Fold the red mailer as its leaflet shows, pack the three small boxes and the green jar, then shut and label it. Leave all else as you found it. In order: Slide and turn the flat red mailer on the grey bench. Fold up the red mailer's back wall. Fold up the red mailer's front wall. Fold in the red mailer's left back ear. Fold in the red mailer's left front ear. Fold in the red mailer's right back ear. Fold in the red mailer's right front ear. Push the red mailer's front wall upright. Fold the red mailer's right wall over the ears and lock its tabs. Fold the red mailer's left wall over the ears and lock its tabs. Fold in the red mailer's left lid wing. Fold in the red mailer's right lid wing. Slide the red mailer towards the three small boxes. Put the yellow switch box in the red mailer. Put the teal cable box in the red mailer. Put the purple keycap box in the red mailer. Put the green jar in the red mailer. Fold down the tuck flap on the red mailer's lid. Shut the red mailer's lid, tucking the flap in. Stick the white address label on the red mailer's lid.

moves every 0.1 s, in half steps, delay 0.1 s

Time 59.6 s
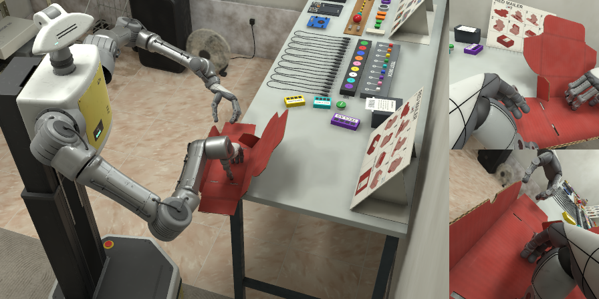C541 R492845618515599499522498598066t512510634i524592635m506593635r489595631e447792512 L478834679486569430402500520046t514480634i525418635m506418635r489418631e387768747

L423496514507500499500
L435498512504500500500
L448498507
L459504479497502501500e482490501
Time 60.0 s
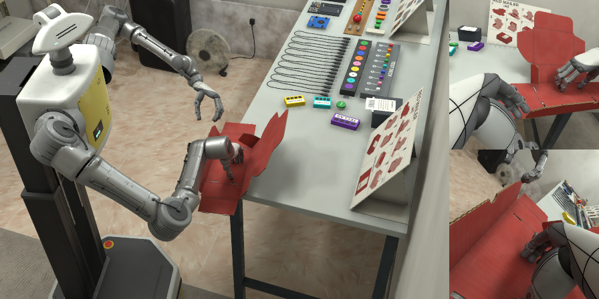C541 R492845618515599499522498598066t512511634i524593635m506593635r489595631e447792512 L466834681487572432402500520046t514480634i525418635m506418635r489418631e375759749

L464508451493502501500
L478506459
hold
hold
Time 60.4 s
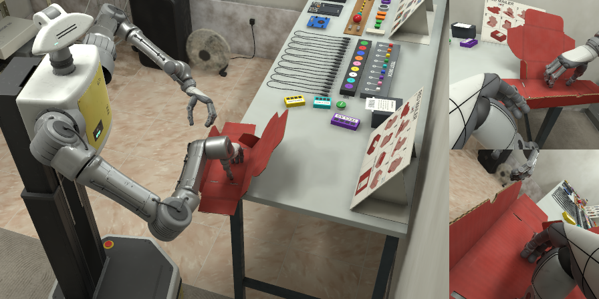C541 R492845617514599499522498598066t512511634i524593635m506593635r489595631e447792513 L461835674486570430402500520046t514480634i525418635m506418635r489418631e375759750

L499498497
hold
L502500496
L521502491493500501500
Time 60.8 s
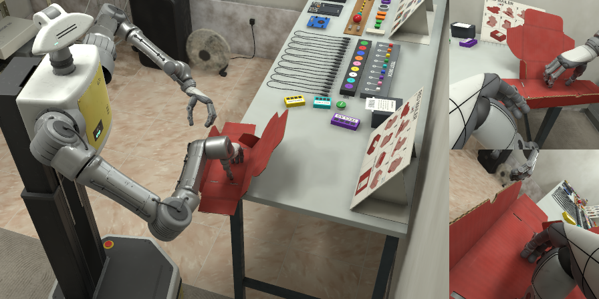C541 R492845618514599499522498598066t512511634i524593635m506593635r489595631e447792512 L462835674486570430402500520046t514480634i525418635m506418635r489418631e375759750

L542502483485500505500
L548502478481500505500
L544504477479500504500m500499500
L537504474477498504500
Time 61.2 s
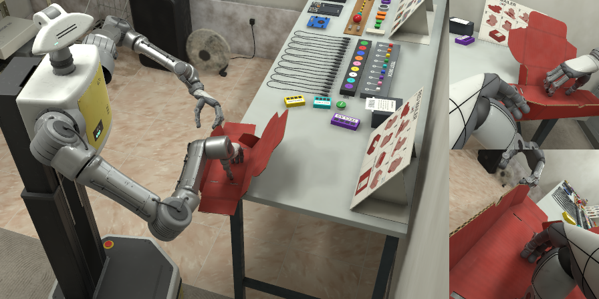C541 R492845618514599499522498598066t512510634i524592635m506593635r489595631e447792512 L471835669483558421402500521046t514480634i525418635m506419635r489418631e379774745

L533504472474498505500m500498500
L525504471476500505500m500499500
L515504467479500504500
L504502458486500503500i501498501
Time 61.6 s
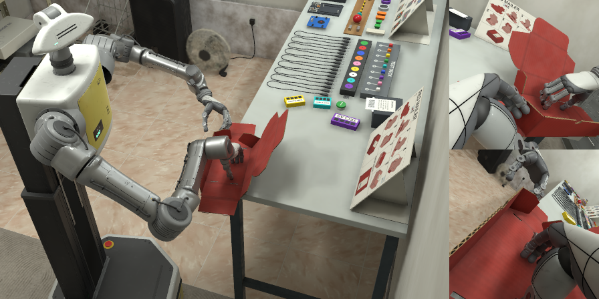C541 R492845618514599499522498598066t512510634i524592635m506593635r489595631e447792512 L477836662482541411402500520045t514480634i524420635m506417635r489418631e382789738

L495500448491500501500i501497501
L487500436496500500500i501497501e510508496
L483498430497500501500i501498500e515500500
L487498453e511500500
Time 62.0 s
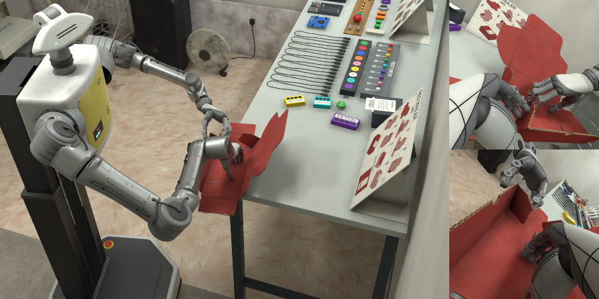C541 R492845618514599499522498598066t512511634i524593635m506593635r489595631e447792512 L475836650481538409402500520047t514480634i525417636m506417635r489418631e384791736

L494500482e504502500
Li499501500m500501500e501502498
hold
L498498499
